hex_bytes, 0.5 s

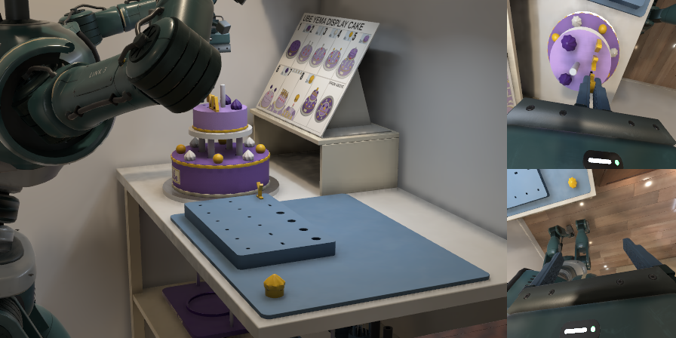R -102 182 1153, 0 100 0, 36 0 -93, 110. L -113 294 1924, 3 100 -9, -93 0 -37, 7. Base. Camera 557, 0 26 97, 100 1 0

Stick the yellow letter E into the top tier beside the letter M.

8008008008008008000007EA8038B18038007E4FF5800800800
